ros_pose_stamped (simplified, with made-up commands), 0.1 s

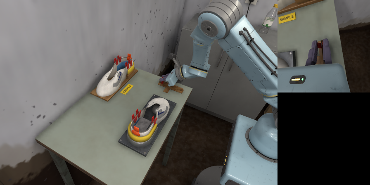R 568 -135 40, 81 0 -59, 0 -100 0, 16. Camera 325 630 638, 33 -66 -67, -87 -49 5
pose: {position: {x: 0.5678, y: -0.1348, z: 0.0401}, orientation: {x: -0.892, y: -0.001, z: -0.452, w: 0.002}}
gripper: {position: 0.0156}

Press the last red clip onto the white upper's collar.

pose: {position: {x: 0.5677, y: -0.1338, z: 0.0621}, orientation: {x: -0.892, y: -0.001, z: -0.452, w: 0.002}}
gripper: {position: 0.0000}
